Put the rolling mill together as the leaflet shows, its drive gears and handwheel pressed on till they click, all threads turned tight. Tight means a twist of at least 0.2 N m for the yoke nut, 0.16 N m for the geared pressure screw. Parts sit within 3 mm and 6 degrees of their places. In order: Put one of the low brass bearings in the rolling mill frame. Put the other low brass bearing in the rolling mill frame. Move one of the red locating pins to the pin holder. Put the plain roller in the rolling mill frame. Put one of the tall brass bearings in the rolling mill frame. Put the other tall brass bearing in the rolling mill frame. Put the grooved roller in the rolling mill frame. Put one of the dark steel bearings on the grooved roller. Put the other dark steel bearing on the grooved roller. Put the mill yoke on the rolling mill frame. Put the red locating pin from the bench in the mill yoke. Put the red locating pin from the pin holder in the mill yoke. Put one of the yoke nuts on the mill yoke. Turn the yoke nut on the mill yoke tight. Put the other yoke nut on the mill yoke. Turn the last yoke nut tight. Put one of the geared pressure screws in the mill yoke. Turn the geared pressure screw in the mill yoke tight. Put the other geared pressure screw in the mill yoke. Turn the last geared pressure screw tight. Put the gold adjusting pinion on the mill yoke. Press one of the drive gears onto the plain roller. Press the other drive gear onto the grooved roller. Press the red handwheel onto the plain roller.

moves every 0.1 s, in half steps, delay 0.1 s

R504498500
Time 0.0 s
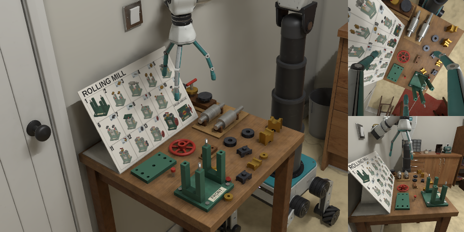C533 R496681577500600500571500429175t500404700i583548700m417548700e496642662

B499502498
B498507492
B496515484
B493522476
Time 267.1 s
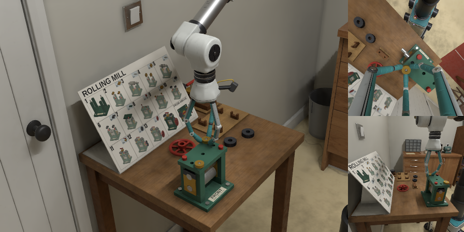C533 R511706533500600500457500410024t500482699i516509700m484509700e557591597

R502498496500426500500t500498500i503502500m499502500
R502498498500394500500t500494500i504502500m496503499
R500498498500370500500i503502500e504508506
R500498498500354500500
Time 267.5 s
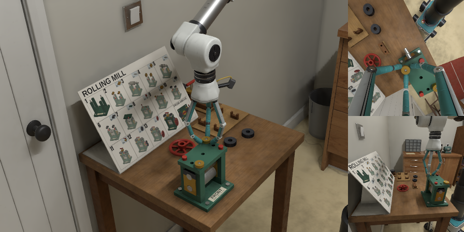C533 R511706533500600499498499400032t500478699i520511699m480511699e557592597

R500498498500346502500
R502498496500342502500
R502498498500342502500
R502498498500342500500m501500500
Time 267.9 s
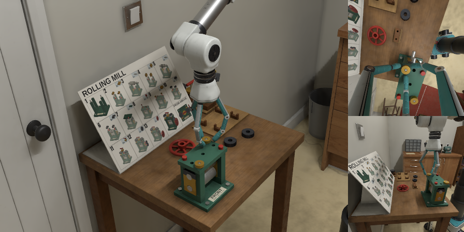C533 R511706533500600499572499430036t500476699i521512699m478512699e557594598

R500498498500342500500e504508506
R502498496500342500500
R502498498500342502500
R502498496500342502500
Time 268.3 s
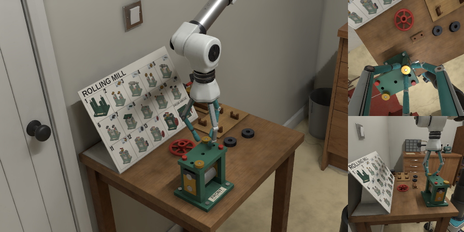C533 R511706533501600500600499497036t500476699i521512699m479512699e557595598

R502498498500342502500
R500498498500340500500e504506506
R500496498500340500500
R500498496500340500500
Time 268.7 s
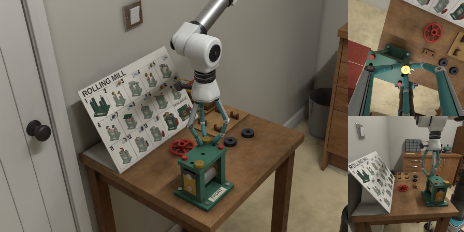C533 R511706533500600500568500573036t500476699i521512699m479512699e558597599

R502498496500342500500
R502498498500342500500
R502498498500342500500e504506506
R502498496500342502500
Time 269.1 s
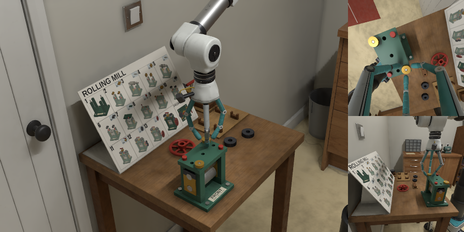C533 R511706533501600500489500599036t500476699i521512699m479512699e558598599

R502498496500342502500
R500496496500342500500
R500498498500342500500e502504504
R500498498500342500500
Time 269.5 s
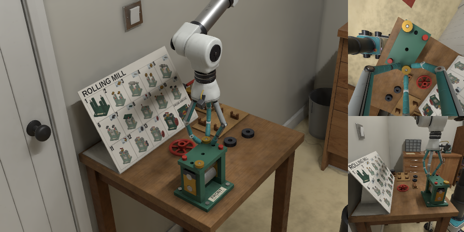C533 R511706533500600500412500548036t500476699i521512699m479512699e558599600

R502498498500346500500
R502498498500376500500
R502498498500414500500
R502498498500452500500
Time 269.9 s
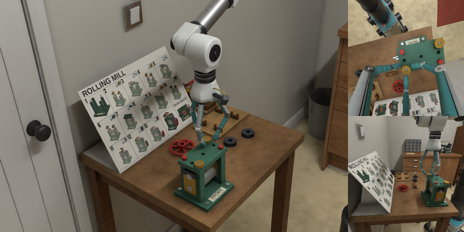C533 R511706533500600500403500474036t500476699i521512699m479512699e558599600

R502498496500476500500
R502498496
hold
hold
